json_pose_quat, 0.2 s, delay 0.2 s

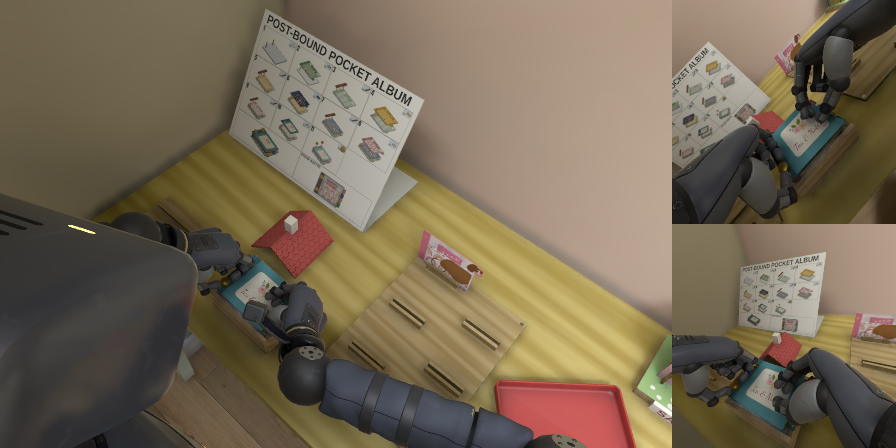R 405 102 90, 8 70 -71, 100 -9 1, 8, tips 15 35 124, 23 58 126, 6 58 126, -10 40 66, -21 39 60. L 414 197 70, 0 0 -100, -86 50 0, 8, tips 18 -31 105, 18 -63 107, 6 -43 73, -10 -40 65, -22 -39 59. Base. Camera 61 -177 896, 54 26 -80, 45 -89 2
{"right": {"position": [0.405, 0.102, 0.090], "rotation": [0.252, -0.682, -0.624, -0.286], "gripper": 0.008, "thumb": [0.015, 0.035, 0.124], "index": [0.023, 0.058, 0.126], "middle": [0.006, 0.058, 0.126], "ring": [-0.010, 0.040, 0.066], "little": [-0.021, 0.039, 0.060]}, "left": {"position": [0.414, 0.197, 0.070], "rotation": [0.002, 0.498, -0.867, -0.001], "gripper": 0.008, "thumb": [0.018, -0.031, 0.105], "index": [0.018, -0.063, 0.107], "middle": [0.006, -0.043, 0.073], "ring": [-0.010, -0.040, 0.065], "little": [-0.022, -0.039, 0.059]}, "base": [0.000, 0.000, 0.000]}

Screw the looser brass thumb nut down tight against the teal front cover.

{"right": {"position": [0.405, 0.102, 0.085], "rotation": [0.254, -0.685, -0.622, -0.283], "gripper": 0.011, "index": [0.023, 0.058, 0.125], "middle": [0.007, 0.064, 0.129], "ring": [-0.010, 0.040, 0.067]}, "left": {"position": [0.415, 0.197, 0.069], "rotation": [0.003, 0.498, -0.867, -0.001], "gripper": 0.004, "thumb": [0.017, -0.032, 0.107], "index": [0.018, -0.060, 0.108], "ring": [-0.010, -0.040, 0.066], "little": [-0.021, -0.039, 0.059]}}
